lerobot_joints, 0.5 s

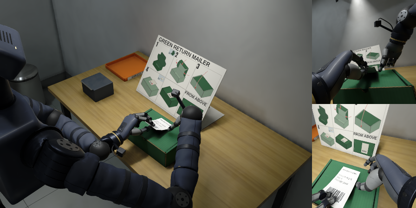R joints 50 48 -45 95 72 -64 50, 594 -185 98, -14 58 -80, 98 -2 -19, 41, tips 15 10 124, 15 88 126, 7 43 75, -10 40 67, -21 39 60. L joints 40 3 -85 102 -56 -87 104, 503 -129 123, 84 -30 -45, -52 -28 -80, 0, tips 14 -44 123, 24 -52 124, 6 -58 124, -10 -43 56, -22 -42 50. Torso joints 636. Base. Camera -173 -785 963, 58 54 -61, 68 -73 1
{"right_j1.pos": 50.2, "right_j2.pos": 48.0, "right_j3.pos": -45.2, "right_j4.pos": 95.5, "right_j5.pos": 71.7, "right_j6.pos": -63.8, "right_j7.pos": 49.7, "right_grip.pos": 42, "right_thumb_x.pos": 15.4, "right_thumb_y.pos": 9.8, "right_thumb_z.pos": 124.2, "right_index_x.pos": 15.1, "right_index_y.pos": 87.6, "right_index_z.pos": 125.6, "right_middle_x.pos": 6.6, "right_middle_y.pos": 43.4, "right_middle_z.pos": 74.6, "right_ring_x.pos": -10.3, "right_ring_y.pos": 40.1, "right_ring_z.pos": 66.6, "right_little_x.pos": -21.5, "right_little_y.pos": 39.2, "right_little_z.pos": 59.7, "left_j1.pos": 39.8, "left_j2.pos": 3.0, "left_j3.pos": -85.3, "left_j4.pos": 101.6, "left_j5.pos": -56.3, "left_j6.pos": -86.8, "left_j7.pos": 104.2, "left_grip.pos": 0, "left_thumb_x.pos": 14.4, "left_thumb_y.pos": -43.7, "left_thumb_z.pos": 122.8, "left_index_x.pos": 23.7, "left_index_y.pos": -52.1, "left_index_z.pos": 124.2, "left_middle_x.pos": 5.7, "left_middle_y.pos": -58.3, "left_middle_z.pos": 123.9, "left_ring_x.pos": -10.0, "left_ring_y.pos": -42.9, "left_ring_z.pos": 55.6, "left_little_x.pos": -21.8, "left_little_y.pos": -41.6, "left_little_z.pos": 50.5, "t1.pos": 636.1, "forward.pos": 0.0, "left.pos": 0.0, "turn_left.pos": 0.0}

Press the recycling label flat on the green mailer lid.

{"right_j1.pos": 54.4, "right_j2.pos": 41.9, "right_j3.pos": -47.3, "right_j4.pos": 89.9, "right_j5.pos": 70.5, "right_j6.pos": -68.0, "right_j7.pos": 52.2, "right_grip.pos": 45, "right_thumb_x.pos": 15.2, "right_thumb_y.pos": 7.5, "right_thumb_z.pos": 124.2, "right_index_x.pos": 15.2, "right_index_y.pos": 87.5, "right_index_z.pos": 125.5, "right_middle_x.pos": 6.6, "right_middle_y.pos": 43.4, "right_middle_z.pos": 74.7, "right_ring_x.pos": -10.3, "right_ring_y.pos": 40.1, "right_ring_z.pos": 65.6, "right_little_x.pos": -21.5, "right_little_y.pos": 39.3, "right_little_z.pos": 60.1, "left_j1.pos": 38.7, "left_j2.pos": 3.3, "left_j3.pos": -87.3, "left_j4.pos": 100.0, "left_j5.pos": -57.9, "left_j6.pos": -87.3, "left_j7.pos": 106.8, "left_grip.pos": 0, "left_thumb_x.pos": 16.5, "left_thumb_y.pos": -53.7, "left_thumb_z.pos": 118.9, "left_index_x.pos": 21.5, "left_index_y.pos": -44.2, "left_index_z.pos": 120.9, "left_middle_x.pos": 5.5, "left_middle_y.pos": -54.7, "left_middle_z.pos": 122.3, "left_ring_x.pos": -10.3, "left_ring_y.pos": -42.5, "left_ring_z.pos": 56.0, "left_little_x.pos": -21.1, "left_little_y.pos": -40.8, "left_little_z.pos": 51.0, "t1.pos": 636.8, "forward.pos": -0.2, "left.pos": 0.0, "turn_left.pos": 0.0}
